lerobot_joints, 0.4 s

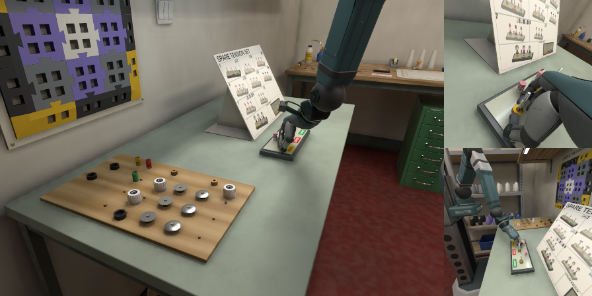R joints 50 47 119 -26 31, 428 -388 18, 32 10 -94, 28 -96 -1, 9, tips 18 29 106, 18 62 108, 7 44 67. Torso joints 655. Base. Camera 316 395 375, 32 -85 -42, -93 -36 0
{"j1.pos": 49.8, "j2.pos": 46.7, "j3.pos": 118.8, "j4.pos": -26.4, "j5.pos": 30.7, "grip.pos": 9, "thumb_x.pos": 18.4, "thumb_y.pos": 29.3, "thumb_z.pos": 106.4, "index_x.pos": 18.1, "index_y.pos": 62.4, "index_z.pos": 107.5, "middle_x.pos": 6.6, "middle_y.pos": 44.2, "middle_z.pos": 67.4, "t1.pos": 655.0, "forward.pos": 0.0, "left.pos": 0.0, "turn_left.pos": 0.0}

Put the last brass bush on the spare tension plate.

{"j1.pos": 49.8, "j2.pos": 46.8, "j3.pos": 118.8, "j4.pos": -26.4, "j5.pos": 30.7, "grip.pos": 15, "thumb_x.pos": 17.6, "thumb_y.pos": 24.5, "thumb_z.pos": 107.1, "index_x.pos": 17.0, "index_y.pos": 64.6, "index_z.pos": 107.5, "middle_x.pos": 6.6, "middle_y.pos": 44.2, "middle_z.pos": 67.1, "t1.pos": 655.0, "forward.pos": 0.2, "left.pos": 0.0, "turn_left.pos": 0.0}
